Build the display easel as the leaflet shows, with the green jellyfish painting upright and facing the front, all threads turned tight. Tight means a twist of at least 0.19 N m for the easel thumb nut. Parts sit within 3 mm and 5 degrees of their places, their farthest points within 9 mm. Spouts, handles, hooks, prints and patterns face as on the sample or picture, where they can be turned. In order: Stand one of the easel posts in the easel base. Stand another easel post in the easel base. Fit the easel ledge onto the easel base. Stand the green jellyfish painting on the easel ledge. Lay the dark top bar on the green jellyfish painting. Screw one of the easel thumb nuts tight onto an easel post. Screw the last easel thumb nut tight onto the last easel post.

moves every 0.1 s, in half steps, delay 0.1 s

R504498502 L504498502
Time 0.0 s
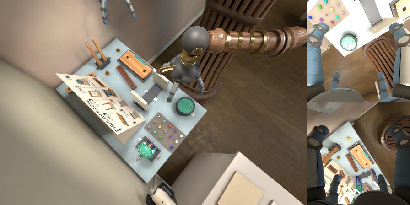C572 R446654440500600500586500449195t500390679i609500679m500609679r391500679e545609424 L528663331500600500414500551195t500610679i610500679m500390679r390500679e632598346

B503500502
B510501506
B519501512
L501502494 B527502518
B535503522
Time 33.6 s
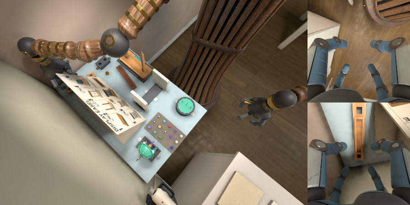C572 R360708358504600494487495401092t500444679i556500679m500556679r444500679e459619353 L641727306500600500458500591090t500555679i555500679m500445679r446500679e737628340

R502526501e500536497 L502526501e501538496
R502516501e500524497 L502518501e500528497
R502506501e498510499 L502510501
hold
hold
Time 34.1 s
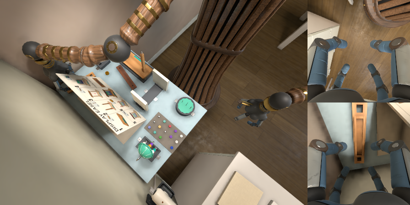C572 R360713358504600494487495401092t500444679i556500679m500556679r444500679e460626352 L641732306500600500458500591090t500555679i555500679m500445679r446500679e737636339

hold
R503522502
R505544504
R505552504
R503548502
R503542502
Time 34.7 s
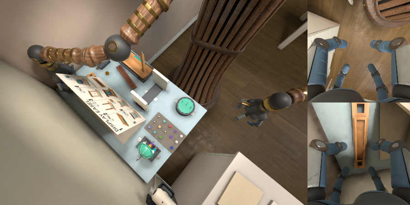C572 R360721359505600495487495401092t500444679i556500679m500556679r444500679e459629355 L641732306500600500458500591090t500555679i555500679m500445679r446500679e737636339

R503534502
R503518500
hold
hold
hold
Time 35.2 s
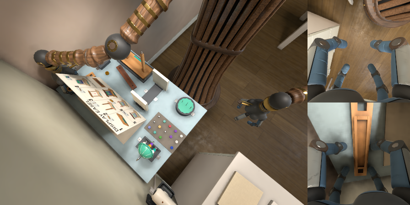C572 R361728359504600495487495401092t500444679i556500679m500556679r444500679e459632358 L641732306500600500458500591090t500555679i555500679m500445679r446500679e737636339

Rt500503500i498500500m500498500r502500500
Rt500505500i496500500m500496500r505500500
Rt500505500i496500500m500496500
Rt500505500i496500500m500496500r505500500
Rt500505500i496500500m500496500r505500500
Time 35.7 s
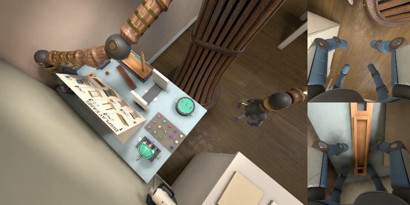C572 R361729359504600494487495401084t500449679i552500678m500552678r448500679e459632358 L641733306500600500458500591090t500555679i555500679m500445679r446500679e737636339

Rt500505500i496500500m500496500r505500500
Rt500505500i496500500m500496500r505500500
Rt500505500i496500500m500496500r505500500
Rt500505500i496500500m500496500r505500500
Rt500505500i496500500m500496500r505500500
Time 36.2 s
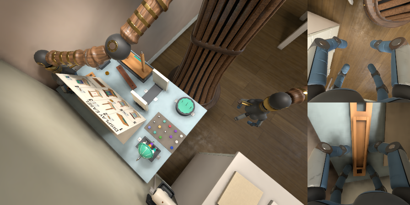C572 R361729359504600494487495401070t500457679i547500679m500547678r456500679e459632358 L641733306500600500458500591090t500555679i555500679m500445679r446500679e737636339

Rt500505500i496500500m500496500r505500500
Rt500505500i496500500m500496500r505500500
Rt500499500i501500500m500496500r505500500
Rt500502499i497500499m500497499r503500499
Rt500506497i491499497m500492497r508501497
Rt500511496i485500495m500487495r513501494
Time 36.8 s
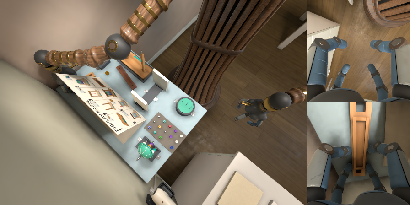C572 R361729359504600494487495401061t500462679i544500678m500542678r461499679e459632358 L641733306500600500458500591090t500555679i555500679m500445679r446500679e737636339

R500494503i485500495m499486495r514501494
R502478501
R503460502i487498496e503484482
R507448507
R514444518500498500500r512502496
R536452536500494500500
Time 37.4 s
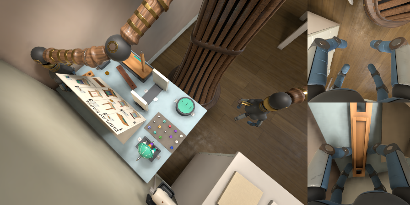C572 R361722359504600494487495401057t500464678i542502678m501541678r463499678e460630355 L641732306500600500458500591090t500555679i555500679m500445679r446500679e737636340

R556460558501492498500
R575474574501490498500e552532473
R584484581501490498500e554538480
R589494585501488498500i488496496m497488496r511503496e553546492
R589502585500488497500e550548502
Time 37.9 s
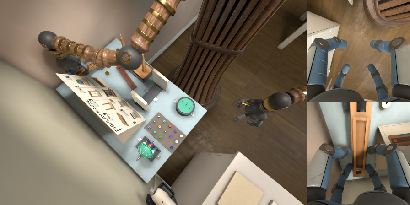C572 R376713375503600494495495400057t500463678i542502678m501541678r463499678e473637347 L641733306500600500458500591090t500555679i555500679m500445679r446500679e737636339

R582514577501488496500e544546507
R572524565502490497500e539542511
R550530544
R528530526501496498500 L502500501
R513520512
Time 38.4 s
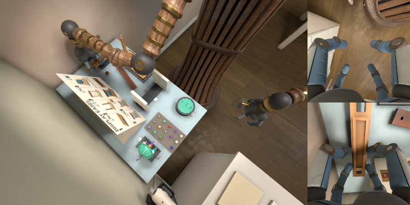C572 R396717393504600495504495400057t500463678i542501678m501540678r463499678e485649349 L642733306500600500458500591090t500555679i555500679m500445679r446500679e737636339

R504506505500500497500
Rm496488496r511504496
R500498500501500498500
hold
R502500501
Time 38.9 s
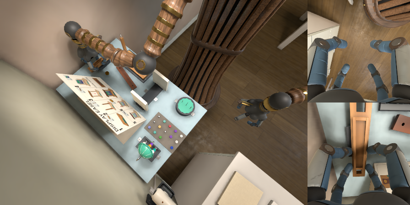C572 R398719394505600495505495400058t500463678i542501678m501540678r463499678e486650350 L642733306500600500458500591090t500555679i555500679m500445679r446500679e737636339

R502504504
R499508504i487495496r511505496
R498510506
R499508504
R500504503
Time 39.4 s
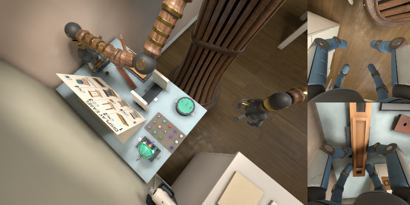C572 R397721394505600495505495400058t500463678i542501678m501541678r463499678e486651351 L642733306500600500458500591090t500555679i555500679m500445679r446500679e737636339

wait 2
Rt500504498i494498498m498494498r506502498
R500498503t500499500i499500500m500499500r501500500
Ri501500500m500501500r499500500
Rt500499500i501500500m500502500r498500500
Rt500498500i502499500m499502500r498501500
Rt500497500i503499500m499503500r497501500
Rt500488500i509499500m499509500r489501500
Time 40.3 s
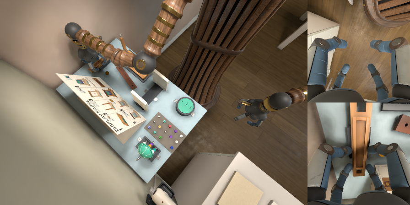C572 R397722395505600496505495400063t500461678i544502679m501543678r461498678e486651351 L642733306500600500458500591090t500555679i555500679m500445679r446500679e737636339

R502496501t500484500i514499500m499514500r484501500
R502480501i511499500
R503464500499504502500i505499500m500506500e498486486
R510456500500520500500e500478476
R517458497503538500500i499500500e504474468
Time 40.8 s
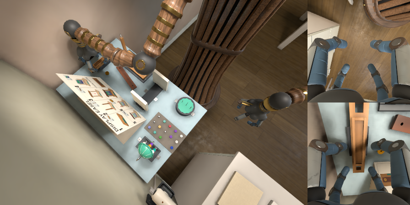C572 R398717395505600495502495400092t500444678i557500679m500556678r445499678e486650350 L642733306500600500458500591090t500555679i555500679m500445679r446500679e737636339

R522460496506556499500e508468461
R526464499506570499500e508464459
R522470504506576499500e503462462
R519474509504576498500e499460467
R513478512503576500500e494458471
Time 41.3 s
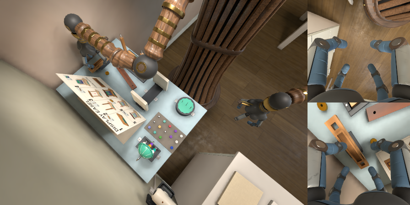C572 R404706395502600497439499421093t500444678i556500679m500556678r444499678e487639338 L642733306500600500458500591090t500555679i555500679m500445679r446500679e737636339

R508480516504576501500e492460474
R503484520504576501500e485462479
R502488521503576500500e482462484
R499496522502568501500e483470490
R497504518502556501500e488478493
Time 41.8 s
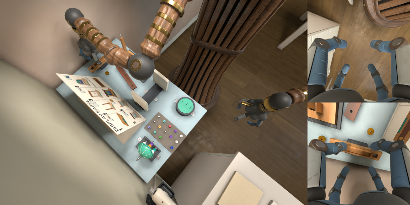C572 R405703399500600499403500475093t500444678i556500679m500556678r444499678e484630333 L642733306500600500458500591090t500555679i555500679m500445679r446500679e737636339

R498516513502534501500
R500524507502514501500
R502518504
hold
hold
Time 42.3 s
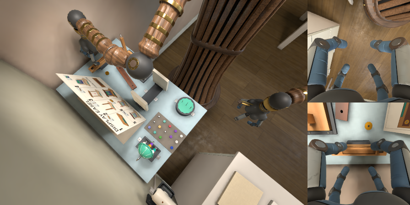C572 R404707401500600500400500497093t500444678i556500679m501556678r444499678e482629333 L642733306500600500458500591090t500555679i555500679m500445679r446500679e737636340

R499520502
R500542500
R500550500
R500546500e501512508
R500542500
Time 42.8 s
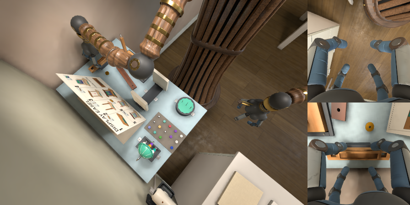C572 R404716401500600500400500496093t500444678i556500679m500556678r444499678e483632335 L642733306500600500458500591090t500555679i555500679m500445679r446500679e737636340

R500534500
R502520501500500500500
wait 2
Rt500502500i497500500m500498500r502501500
Rt500504500i495500500m500496500r504501500
hold
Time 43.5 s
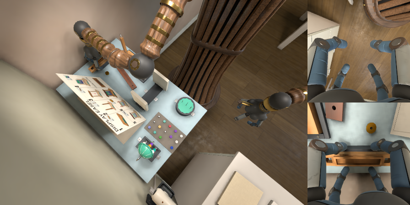C572 R404722401500600500400500497092t500444678i556500679m500556678r445500678e484634336 L642733306500600500458500591090t500555679i555500679m500445679r446500679e737636340

Rt500504500i495500500m500496500r504500500
Rt500504500i495500500m500496500r504500500
Rt500504500i495500500r504500500
Rt500504500i495500500m500496500r504500500
Rt500504500i495500500m500496500r504500500
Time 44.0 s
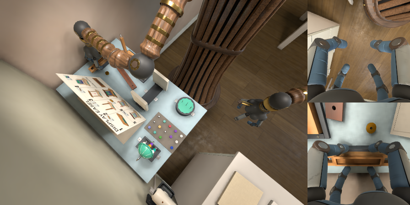C572 R404722401500600500400500497079t500451678i548500679m500550678r451500678e484634336 L642733306500600500458500591090t500555679i555500679m500445679r446500679e737636340

Rt500504500i495500500r504500500
Rt500504500i495500500m500496500r504500500
Rt500504500i495500500r504500500
Rt500504500i495500500m500496500r504500500
Rt500504500i495500500m500496500r504500500
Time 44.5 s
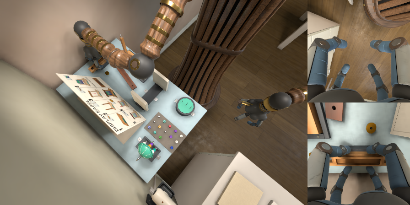C572 R404722401500600500400500497066t500459678i540500679m500544678r457500679e484634336 L642733306500600500458500591090t500555679i555500679m500445679r446500679e737636340

Rt500504501i501500500m500501501r499500501
Rt500501500i497500499m500498500r502500500
Rt500503499i492500497m500493498r507499498
Rt500505497i487500496m500488496r512499496
Rt500506497i488501496m500488496r512499496
Rt500506497m501490496
hold
Rm502491497r510499496
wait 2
R500496503 L502496501
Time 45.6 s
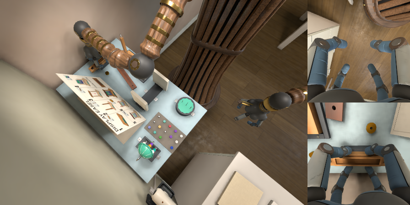C572 R404722401500600500400500497061t500461678i537499678m499541678r460501678e484634336 L642733306500600500458500591090t500555679i555500679m500445679r446500679e737636340

R502486501e498486499 L502486501e498488496
R502472501e500470500 L500472503e498472496
R500458500e500458500 L500458503e498462496
R500448503i490503496m503491497r510498497e500456497 L500450503e500458497
R500448503e500458497 L500450500e500460497
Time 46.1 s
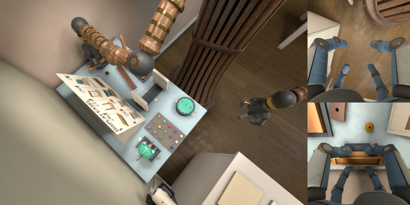C572 R404715400500600500400500497061t500461678i537499678m499541678r460501678e484629336 L642725306500600500458500591090t500555679i555500679m500445679r446500679e737630339

R502456501e500460500 L500456500e498462496
R502460501e500462500 L500460503e497462498
R502460501e500460500 L500460503e497462498
R500460503e500460500 L502460501e497462498
R500460503e500460500 L502462501e497462498
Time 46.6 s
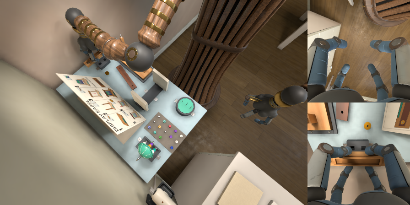C572 R404703401500600500400500497061t500461678i537499678m499542678r460501678e484617336 L642713306500600500458500591090t500555679i555500679m500445679r446500679e737619339

R502460501e500460500 L502462501e497462498
R502460501i490504496r510497496e502460501 L500462503e497462498
R502458501e500460500 L500458503e498460496
R500460503e500462500 L500460503e498462496
R500470503e500466503 L502472501e494466498
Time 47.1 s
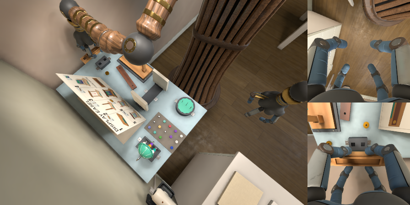C572 R404692401500600500400500497061t500461678i537499678m499542678r460500678e484606336 L642703306500600500458500591090t500555679i555500679m500445679r446500679e737608339

Re500478503 L502488501e494480498
R502496501 Le497496498
hold
hold
Rm504491497r510496497
